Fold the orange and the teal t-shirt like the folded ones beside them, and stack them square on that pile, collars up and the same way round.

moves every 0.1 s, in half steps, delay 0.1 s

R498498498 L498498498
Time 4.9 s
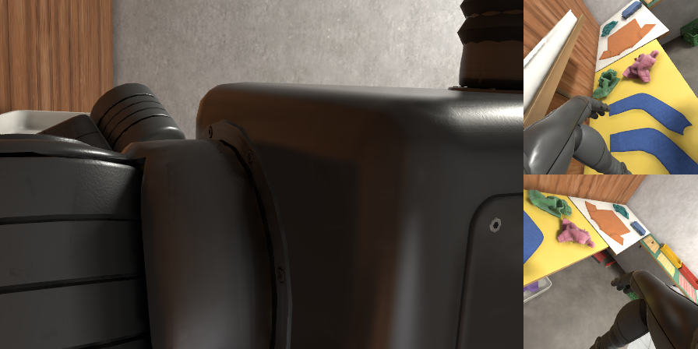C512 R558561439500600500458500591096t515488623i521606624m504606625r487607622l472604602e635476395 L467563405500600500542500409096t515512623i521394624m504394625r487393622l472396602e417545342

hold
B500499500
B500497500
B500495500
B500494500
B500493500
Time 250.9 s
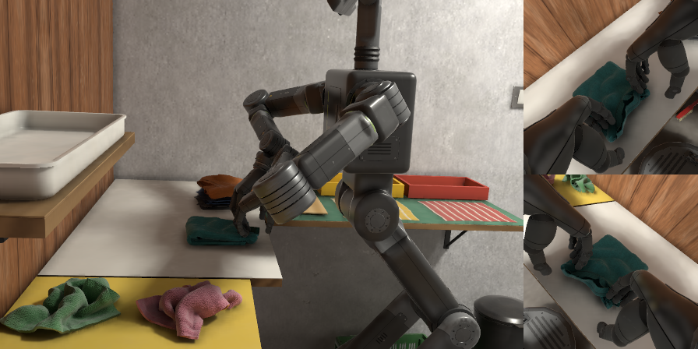C512 R500606631519597485409511459040t515519624i521574625m504575625r487575622l473577609e501535724 L504606602515597518597489478041t515481624i521426625m504425625r488425621l472424609e516558509

R502488500503498496500 L500490498499502494500
R500482502503498496500 L500482498499502496500
R498474502501498496500 L499474496499502496500
R497466504501496496500 L499466494499504496500
R495458505501496496500 L495458493e485466492
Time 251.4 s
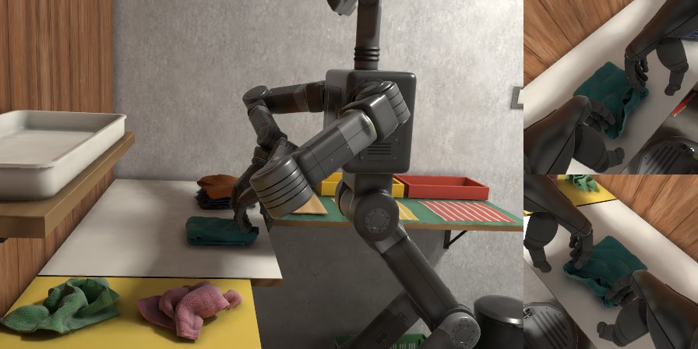C512 R500602632523597487411516458040t515519624i521574625m504575625r487575622l473577609e500532724 L504602602520597517596484476041t515481624i521426625m504425625r488425621l472424609e514555508

R493458503502496498500 L495458493500504498500
R496474501 L497472495500504500500
R498490500500498500500
hold
R500498500
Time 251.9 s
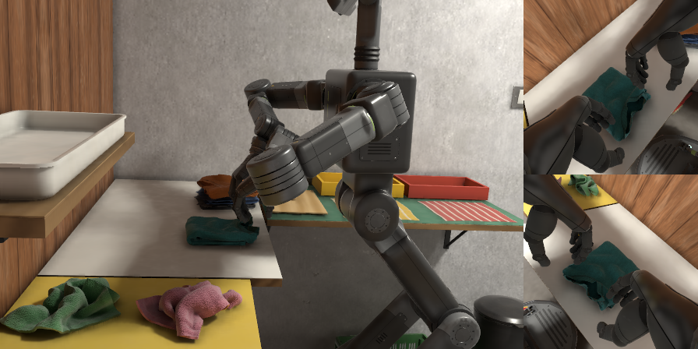C512 R499596633524596489412517455040t515519624i521574625m504575625r487575622l473577609e501526726 L503596601521596516595483474041t515481624i521426625m504425625r488425621l472424609e512549507

hold
hold
R491494495502486502500t500497500i500503500m500503500r500503500l500503500e493482495 L486494486498500502500t500498500i500503500m500503500r500503500l501504500
R479490491503472505500t500491500i500509500m500508500r500509500l500508500 L472490471495500503500t500497500i500502500m500501500r500504500
R474490488503464507500t500486500i500514500m500513500r500514500l501511500 L463490462495500503500t501486498i500507499m500503499
R475492488503464507500t500483500i500517500m500516500r500516500l501512499 L463490464495500505500t500497500i500502500m500503500l500501500
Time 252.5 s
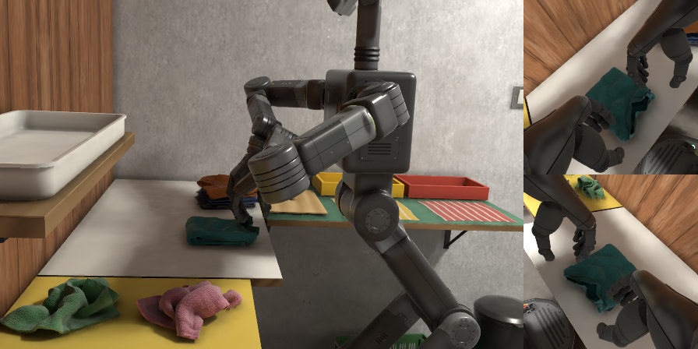C512 R497595632524597492416516448046t515516624i521577625m504578625r487578622l472580609e500523725 L501595598520597514595484474038t515480624i521428625m504427625r488427621l473426609e513547505

R475492488503464509500t500482500i500517500m500518500r500517500l500512497 L465490466495500505500t500492498i500505499m500504499
R477492488503464509500t500487500i500512500l499511496 L467490467495500505500t499504501i500499501m500501501
R479494489501466506500r500507500l499507497 L466492469495500503500
R480496487501466506500l499505498e485472481 L468492471495500505500
R480496487499466508500 L468492473495500505500i500499500
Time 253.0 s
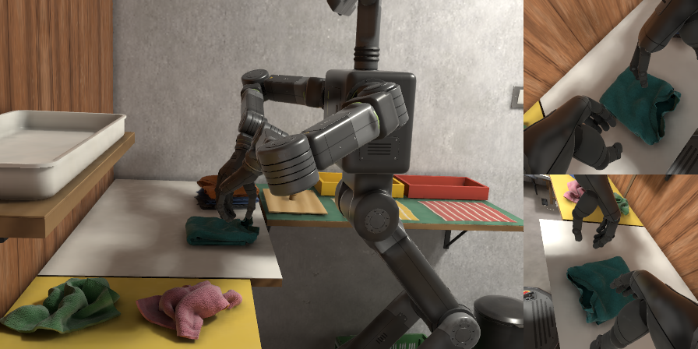C512 R491593629519598501436513424091t515494625i521600625m504600625r487600622l472598606e497517723 L492593589517598510596486475030t515475624i521430626m504429625r488429621l473427609e517542499

R482496487499468508500 L470494473495500505500
R483496489499468506500 L471496475495500505500
R486498488499468506500 L473496478
R488498486499466506500 L473496480497502506500
R488500486497466506500 L471498479497502506500e507488491
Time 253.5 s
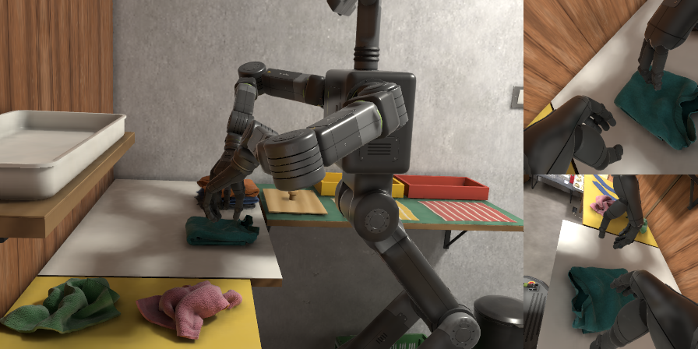C512 R485593626512599505460509409092t515493625i521600625m504600625r487601622l472600605e494511718 L483592582513599506596489475032t515476624i521429626m504429626r488429621l473427609e519539495

R486500484497464506500 L469498477497502506500e507486491
R489504482497462506500 L471498479497502506500e507488491
R489504478495460505500 L471498479497500508500
R489506478495460505500 L469498479497500508500
R489508478495460505500 L470498481497502508500
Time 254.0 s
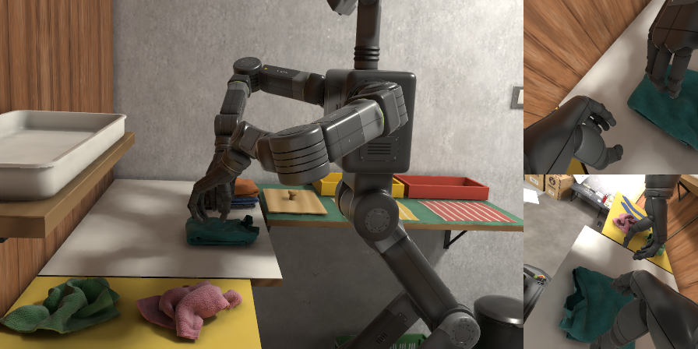C512 R482594621506600505491505401092t515493625i521600625m504600625r487601622l472600605e490509712 L476592576508600503596493474032t515476624i521429626m504429626r488429621l473427609e521536493

R491508480495462505500 L472498484497502508500
R493508481495464505500 L474498484497502508500
R493510483495468503500 L478498485
R494512485495472503500 L482496487499500504500
R496512487496478501500 L485496490499500504500
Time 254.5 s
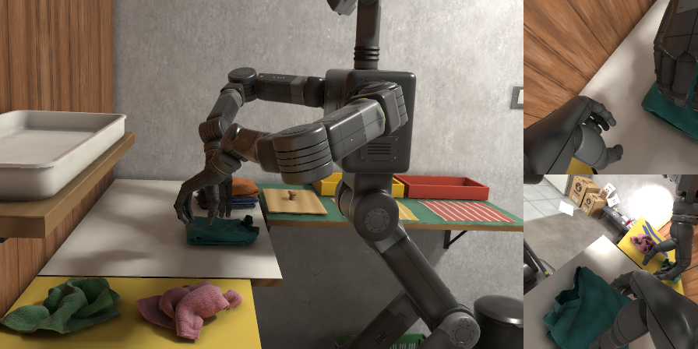C512 R479597616501600502523502403092t515493625i521600625m504600625r487601622l472600605e486518707 L468592572503600501596498472032t515476624i521429626m504429626r488429621l473427609e523536492

R498512490498484502500e491514482 L491498495499502504500
R499514494498490502500 L494498497
R500516498 L498498498500500502500
R502522500
R502528502
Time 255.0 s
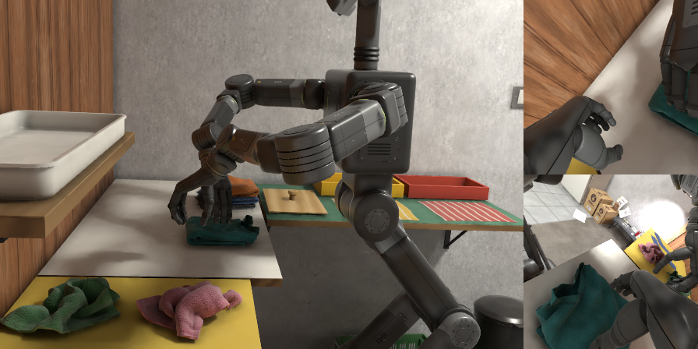C512 R478601613500600500536500407092t515493625i521600625m504600625r487601622l472600605e485522704 L465592570500600500596500472032t515476624i521429626m504429626r488429621l473427609e523536491

R502530502
R502528502
R502526500
R502520500
R502516500
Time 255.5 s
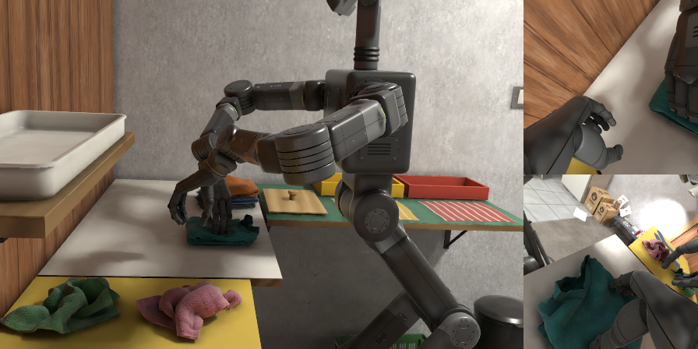C512 R478608614500600500535500407092t515493625i521600625m504600625r487601622l472600605e485527703 L465592570500600500596500472032t515476624i521429626m504429626r488429621l473427609e524536491

R502512502
R502512502
R502510502
R502506500
R502504500
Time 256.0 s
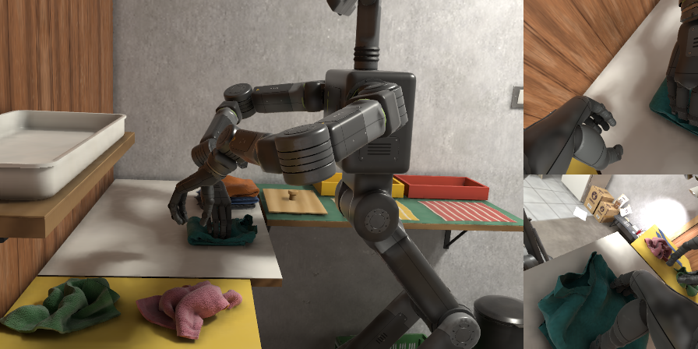C512 R478612614500600499535499406092t515493625i521600625m504600625r487601622l472600605e485530702 L465592570500600500596500472032t515476624i521429626m504429626r488429621l473427609e524536491

hold
R502504502502500500500
hold
Rm501500500
hold
hold
L502498502
hold
hold
Rt500500499
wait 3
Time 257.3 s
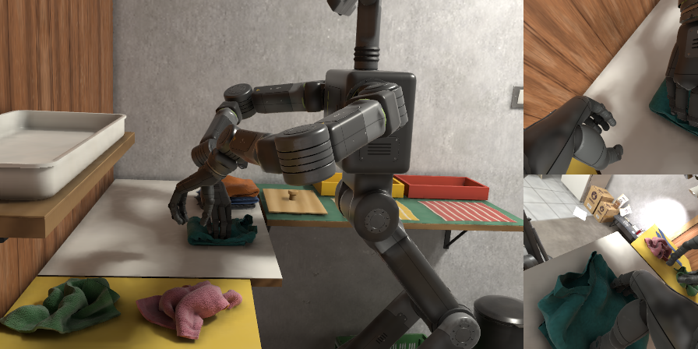C512 R478612613500600499535499406092t515493624i521600625m504600625r487601622l472600605e485530702 L465592570500600500596500472032t515476624i521429626m504429626r488429621l473427609e523536491

Rm500500501
R500502502502502500500t500501501e497492495
R494502501502506500500
R490504502502510500500
R485504504502514500500
R483504506502518500500
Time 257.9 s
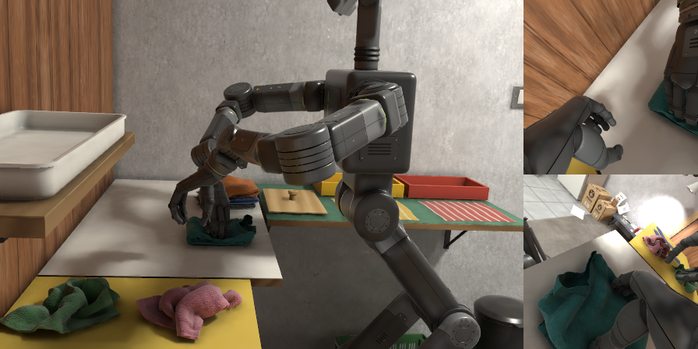C512 R477612613500600499532499405093t515493624i521601625m504601626r487601622l472600605e485529702 L465592570500600500596500472032t515476624i521429626m504429626r488429621l473427609e523536491

R481504505502520500500
R479504507502524500500i499499500m499499500
R477504507502526502500t499500500
R476504509502530502500e496474497
R474502508500534500500e493468491
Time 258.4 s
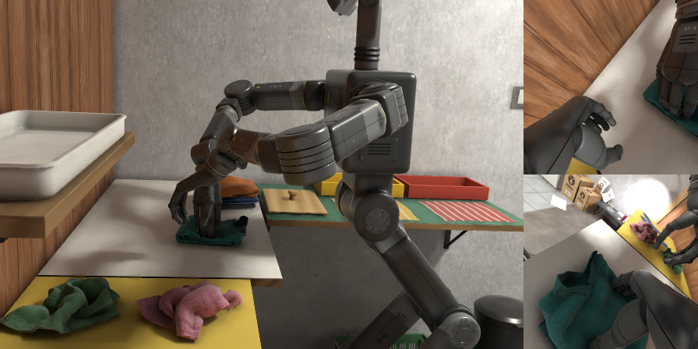C512 R472612614500600500514500401092t515494625i521601625m504601625r487601622l472600605e485527703 L465592570500600500596500472032t515476624i521429626m504429626r488429621l473427609e523536491

R470502510500536500500t499499500e495470493
R468504511502538500500e501490504
R470504512502540500500e506508511
R474504512502540500500i499498501m499499500e508518513
R476504511502540500500
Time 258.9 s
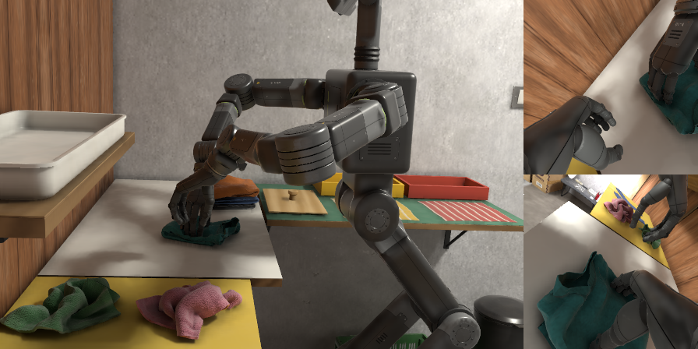C512 R465612615500600499483499401093t515493625i521601625m504601625r487601622l472600605e485523704 L465592570500600500596500472032t515476624i521429626m504429626r488429621l473427609e523536491

R478504511502538500500
R476504513502538500500i500499500m500499500r500499500
R478504513502538500500t500505501i500498500m500498500r500495500l501497502
R480504511502538500500t500508502i500496501
R480504511502538500500m500498500r500496500
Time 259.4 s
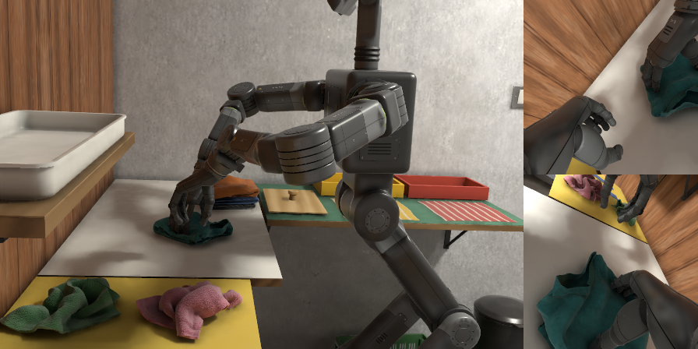C512 R459612617500600499452499412091t515494625i521599626m504600625r487599622l472599605e488530708 L465592570500600500596500472032t515476624i521429626m504429626r488429621l473427609e523536491

R480504511500538500500t500504500i500498500r500498500l500499501
R480504511500540500500t500501500
R482504511502538500500e503520496
R482504511502538498500r500498500l500499501
R484504512502538498500t500501500
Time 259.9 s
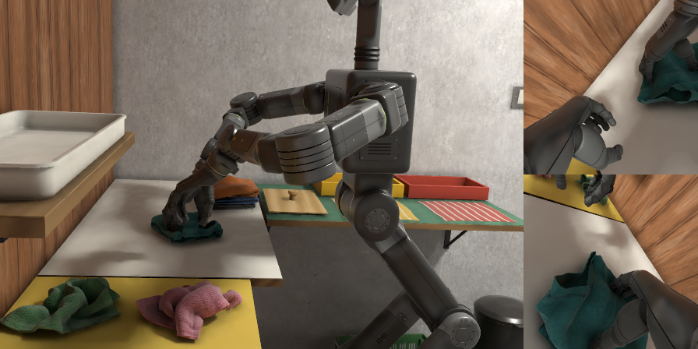C512 R454612619500600499427499432086t515497625i521598626m504598625r488595622l473594607e490537709 L465592570500600500596500472032t515476624i521429626m504429626r488429621l473427609e523536491

R484504512500538500500t500500499
R486504510500538500500
R486504510502538500500
R488504510502538500500m500499500r500499500l500499501
R488504510500538500500i500499500r500498500e493512481
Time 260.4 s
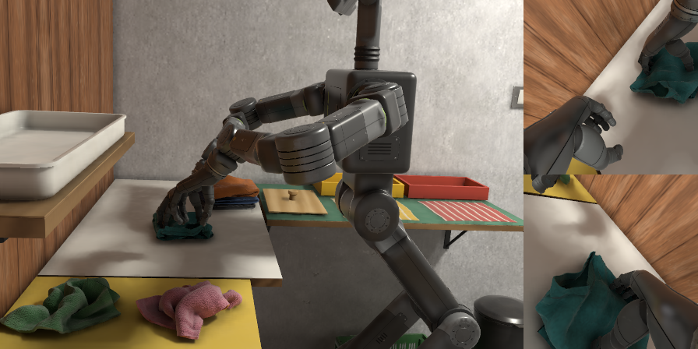C512 R450612621500600499409500459087t514495624i521597626m504598625r488593622l472594607e490542706 L465592570500600500596500472032t515476624i521429626m504429626r488429621l473427609e523536491

R491504509500538498500
R490502511502538498500
R493504509502540498500t501502501m500499501r500499500l500501500
R493504509500540500500
R493504509500540500500
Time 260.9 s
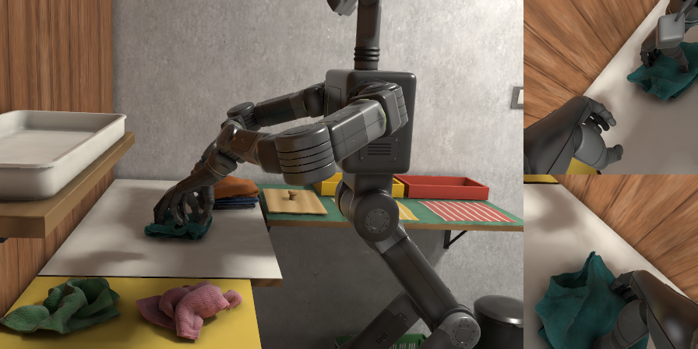C512 R447612623500600500400500490087t514495624i522597626m505597625r488592622l473592608e488545702 L465592570500600500596500472032t515476624i521429626m504429626r488429621l473427609e523536491

R492504511500542498500
R495504509500542498500e491510468
R495504509500540498500
R495504507502538498500
R495504507500536498500
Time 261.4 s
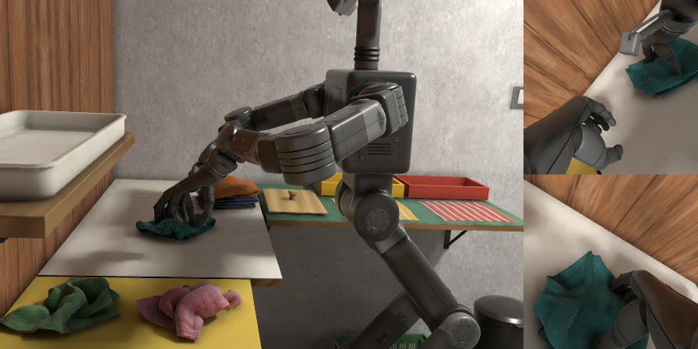C512 R445612624499600500403500524086t514496625i522597626m505596626r488591622l473593608e487548695 L465592570500600500596500472032t515476624i521429626m504429626r488429621l473427609e523536491

R497504508500536498500m499500500e492506472
R497504508500534498500t501501500e492498474
R497504508500530500500e493500477
R499504506500528500500
R499504506500526498500
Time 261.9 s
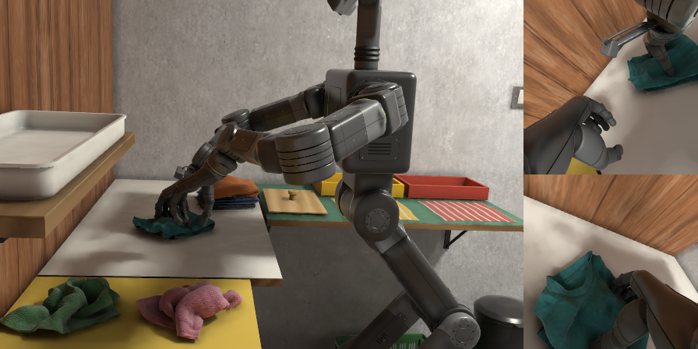C512 R443612626499600500414500551086t514496624i522596626m504596625r488591622l473593608e485549688 L465592570500600500596500472032t515476624i521429626m504429626r488429621l473427609e523535491

R499504506500524498500
R501504506500522498500
R501504504500520498500
R501504504500516500500
hold
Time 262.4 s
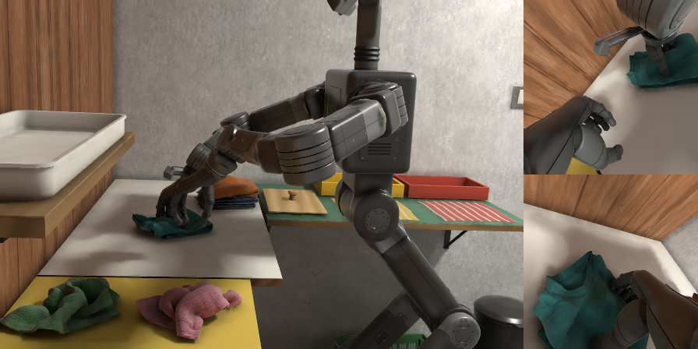C512 R443612626500600501426499567086t514496624i522597626m504597625r488591622l473593608e485551684 L465592570500600500596500472032t515476624i521429626m504429626r488429621l473427609e523536491

hold
R504502503498502498500
hold
hold
hold
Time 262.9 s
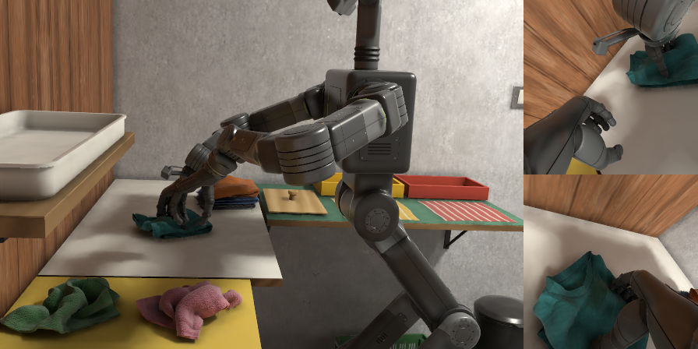C512 R443612626500600500428500570086t514496624i522597626m504597625r488591622l473593608e485551683 L465592570500600500596500472032t515476624i521429626m504429626r488429621l473427609e523536491

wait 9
R503486505500498500500
R503468507500496500500
R503456507498494500500
R503454507498494500500
R503454507500494500500t500497500i500504500m500504500r500510500l499508497e492472513
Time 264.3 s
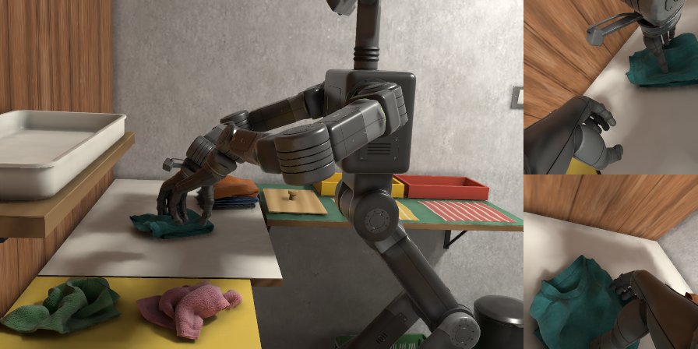C512 R443606627500600500426500567085t515496625i521597626m504596626r488591622l473593608e484549685 L465592570500600500596500472032t515476624i521429626m504429626r488429621l473427609e523536491

R501456504500494500500
R502470502l500506497
hold
R502498502
hold
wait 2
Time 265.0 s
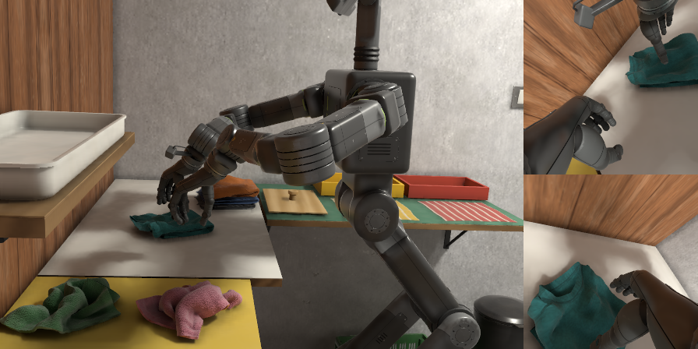C512 R443599628500600500424500565092t515493625i521601626m504600626r488601622l472600604e483545688 L465592570500600500596500472032t515476624i521429626m504429626r488429621l473427609e523536491

hold
R504498503
hold
hold
R502498502
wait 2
R506494511502486502500t500505500i500495500m500495500r500495500 L505498505500500502500
R509490520503474505500t500511500i500489500m500489500r500490500l500496502 L507496509501498504500
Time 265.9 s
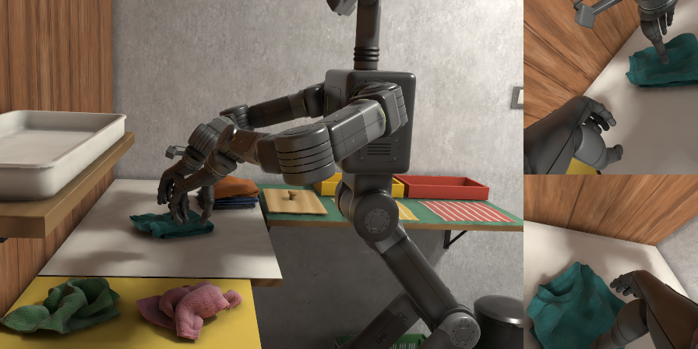C512 R443599628500600500423500564092t515493625i521600626m504600626r488601622l472600604e483545688 L465592570500600500596500472032t515476624i521429626m504429626r488429621l473427609e523536491

R510490526503468507500t500511500i500489500m500489500r500489500 L508496513501498504500
R510490526503468507500t500510500i500490500m500488500r500489500l500495502 L508498515501498504500
R511490524503468507500t500510500i500489500m500488500r500489500l500494503 L509500518501500506500
R509490524503468507500t500510500i500489500m500488500r500489500l500490503 L509498518501500506500
R509492522503468507500t500509500i500489500m500488500r500488500l500486502e517480547 L507498517501498506500
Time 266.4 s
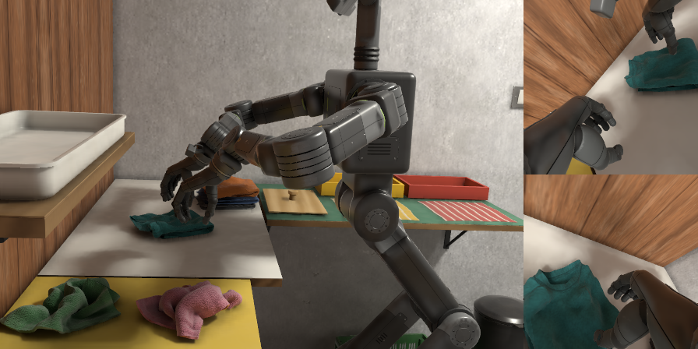C512 R445597634494600502409494540058t515510625i521583626m504582626r488584622l472593608e486542699 L467592573495600502596505473032t515476624i521429626m504429626r488429621l473427609e523537492

R511492522503470507500t500509500i500490500m500494500r500489500l500486501 L507498519501498506500e488504510
R511492522503470507500t500509500i500494500m500494500r500495500l500489500 L507498523501500506500
R509492520501470506500t500502499i500497499m500498499r500496500l500492500 L507496523501500506500
R509492520501468508500t501512497i499491498m500493498 L509498524503498507500
R511494518501470508500t500502500i500499500m500499500 L508498526503498507500
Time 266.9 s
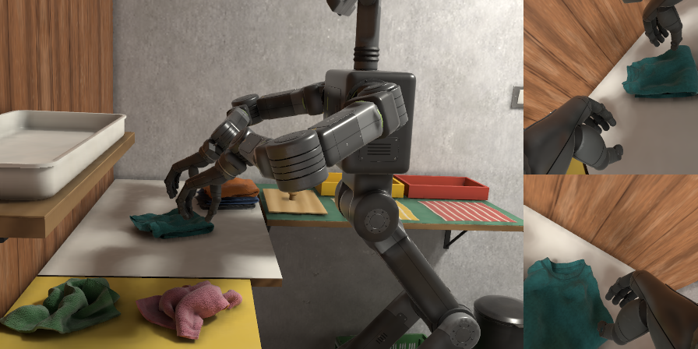C512 R447595639487599502402487514036t515521624i521571625m504571625r488572622l472574609e491538711 L468592578490599502596510474032t515476624i521429626m504429626r488429621l473427609e520539495

R512496516501470508500t500508499i500496500m500498500 L506498525503498507500
R510496516499470506500t500497501i500503501m500502501 L506498525501500506500
R510498516499470506500i500502500 L506498525501500506500
R508498513499470508500t500496501e533484537 L506500527501498506500
R510498512499470508500 L506500529503498507500
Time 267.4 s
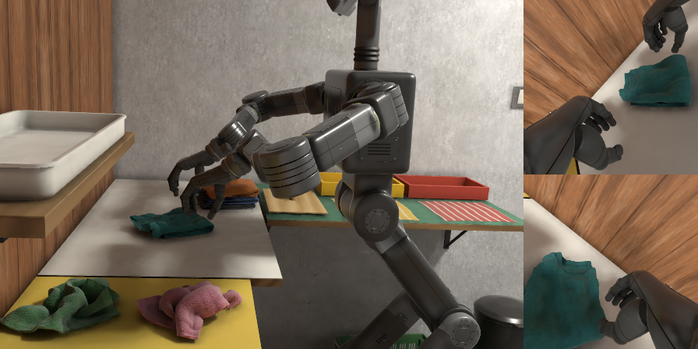C512 R449595643481598498403481487031t515524624i521569625m504570625r488571622l472573609e499535723 L469592585484599504596516475032t515476624i521429626m504429626r488429621l473427609e517543499

R508496511499470508500 L505500531503500509500
R508498511497472508500 L505500531501500508500
R508500511497470508500 L505502535501498508500
R508500511497470508500 L504502537503498509500e481518533
R509500509497472508500 L504504539503500509500e480518535
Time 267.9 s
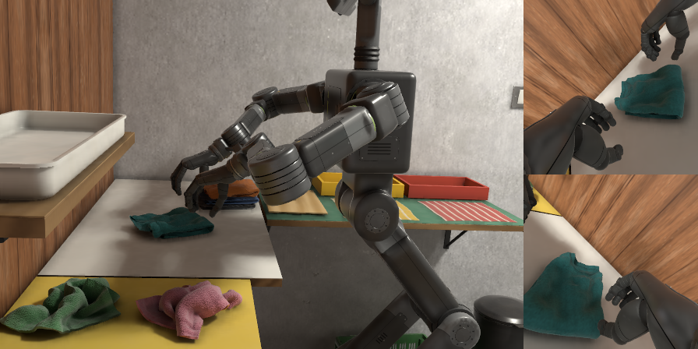C512 R450595646476597490411474462032t515523625i521570625m504570625r488571622l472573609e508532731 L469592594478597505595523477032t515476624i521429626m504429626r488429621l473427609e513548505

R509500509495472507500 L504504541503500509500e482520538
R507500509495472505500 L504506543503498509500e482524542
R507500509495472505500 L505504545503498509500
R507500507495472507500 L505506547503500509500
R507502507495472507500 L503506549502500510500
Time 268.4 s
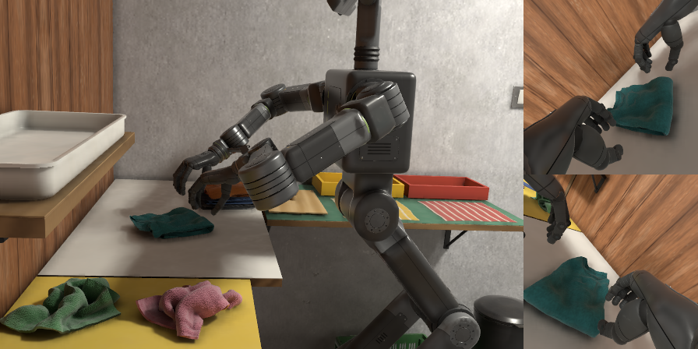C512 R452595648474595480425467443032t515523625i521570625m504570625r488571622l472573609e515530737 L469594605471595507593530478032t515476624i521429626m504429626r488429621l473427609e508554515

R507502507495472505500 L502508551502500510500
R505502505495472505500 L502508551502498510500e486522554
R505504505493472505500 L504508553502498510500
R506506503493472505500 L502506555502500510500
R506504501493474505500 L502508551503500509500
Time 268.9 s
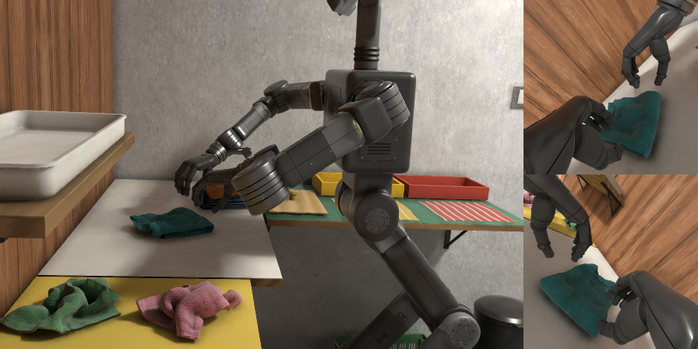C512 R453596650476592469443460428032t515523625i521570625m504570625r488571622l472573609e518527739 L469596619462592508590539480032t515476624i521429626m504429626r488429621l473427609e504560529

R504502499 L501504531503500507500
L502500510
R502498498500498500500
hold
hold
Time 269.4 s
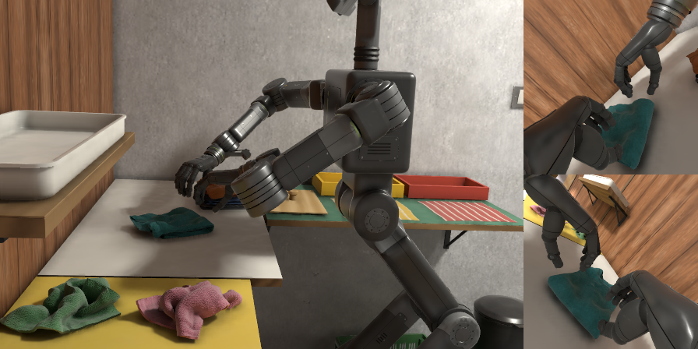C512 R454597650477591464451457424032t515523625i521570625m504570625r488571622l472573609e517525739 L469597625459591509588543480032t515476624i521429626m504429626r488429621l473427609e504564536

hold
R500498498
L500498498
R501498494 L501498496
R501498494
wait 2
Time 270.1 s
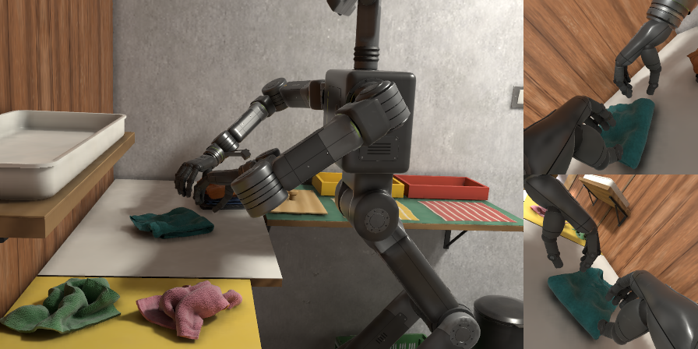C512 R454597649477591464451458424032t515523625i521570625m504570625r488571622l472573609e516525738 L469597625459591510588542480032t515476624i521429626m504429626r488429621l473427609e504564535

hold
R498508498500496500500 L502508498500496500500
R496518497500492500500 L504518501500492500500e502510516
R497524495502490500500 L506524501500490500500
R499522496502492500500 L504524501500490500500
R499520496500492500500 L504522499500492500500
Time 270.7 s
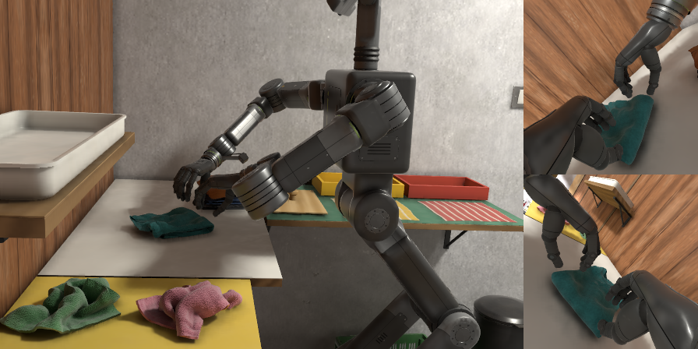C512 R453601649479591463456458421032t515523625i521570625m504570625r488571622l472573609e514526737 L469601625458591507589542485032t515476624i521429626m504429626r488429621l473427609e504565538

R499520496500494500500 L504522501500492500500
R496520497500496500500 L504520501
R499518496500496500500 L502518498
R498518498 L500516498
R499516496 L501518496
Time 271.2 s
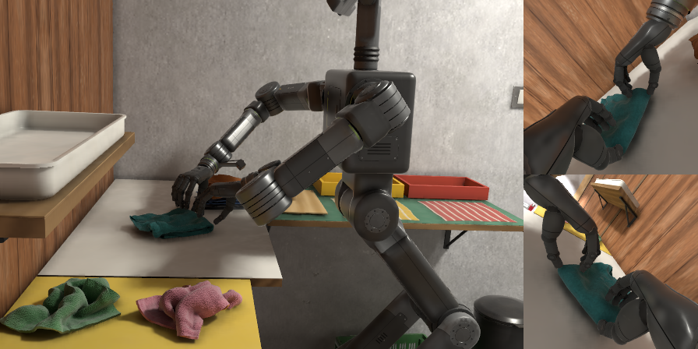C512 R452606648481591462459458419032t515523625i521570625m504570625r488571622l472573609e511528734 L470606625458591505590542489032t515476624i521429626m504429626r488429621l473427609e507569540

R499514496 L501516496e502502502
R499512496 L501514496500498500500e500500502
R499514496 L498512498
R498512498 L498512498
L499508496
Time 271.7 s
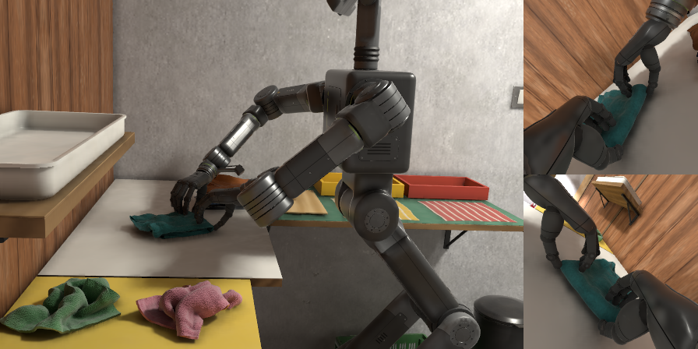C512 R451611648481591462459458419032t515523625i521570625m504570625r488571622l472573609e510532733 L469611625458591505590542489032t515476624i521429626m504429626r488429621l473427609e507570540

R502500498
R502500498
Lt500501500
hold
R500500498t500505500i500496500m500495500r500494500l500495500 Lt500496500i500506500m500506500r500505500l500505500
L500500498
R499502496t500505500i500496500m500495500r500494500l500495500 L498500498t500496500i500506499m500506499r500505500l500505500
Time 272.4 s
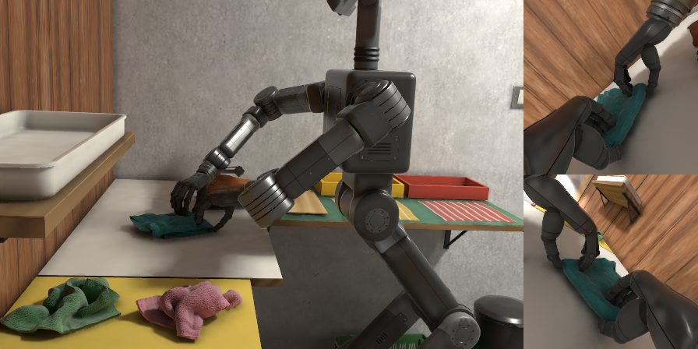C512 R451611648481591462459458419028t515526624i521568625m504568625r488568622l472570609e510532733 L469611624458591505590542489027t515474624i521432626m504432626r488431621l473430609e508570540

Rt500505500i500496500m500495500r500494500l500495500 L498500498t500496500i500506499m500506499r500505500l500505500
R498500498t500504500i500496500m500495500r500494500l500495500 L498500498t500496500i500506500m500506500r500505500l500505500
R498500498t500504500i500496500m500495500r500494500l500494500 L499500496t500496500i500504500r500505500l500505500
Rt500505500i500495500m500495500r500494499l500494500 Lt500496500i500504500m500505500r500505500l500505500
R500500498t500505500i500495500m500494500r500494499l500494500 L501500496t500496500i500506500m500506500r500505500l500505500
